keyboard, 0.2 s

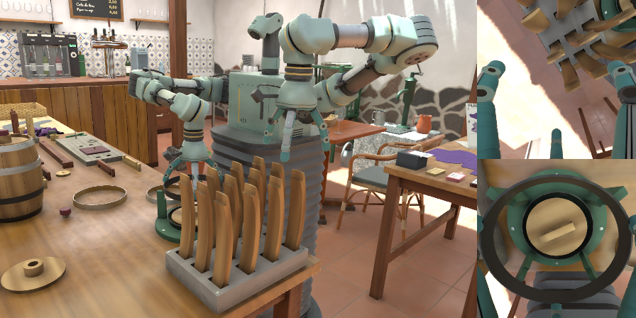R -125 414 1030, 0 100 -1, -18 1 98, 142, tips 0 -99 135, 85 49 136, -86 49 136. L 131 213 794, 0 100 0, -65 0 76, 142, tips 0 82 147, 71 -41 147, -71 -41 147. Base. Camera 545, 1 30 95, 100 -3 0

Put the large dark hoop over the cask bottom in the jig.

R> f20
